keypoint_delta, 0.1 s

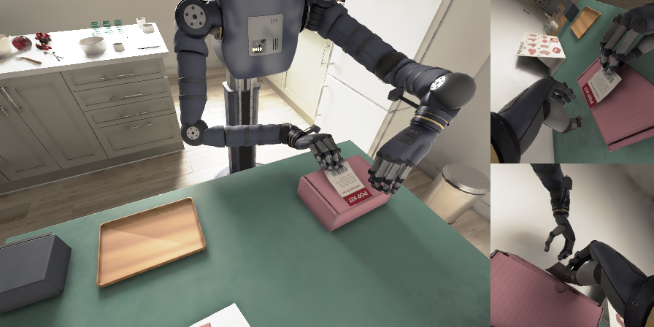R 251 451 455, 42 34 -84, 16 -94 -30, 0, tips 15 42 124, 21 54 125, 5 52 125, -12 50 121, -27 50 109. L 334 416 371, 7 98 -20, 90 3 44, 40, tips 15 -19 124, 21 -74 125, 4 -74 125, -13 -75 122, -28 -77 109. Base. Camera 1419, 0 70 72, 100 0 0

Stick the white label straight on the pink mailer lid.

R495499502504500503504500504t501510497i499494498m500496498r500500500l500500500 L500500500496500498504500502t500500500i500500500m500500500r500500500l500500500
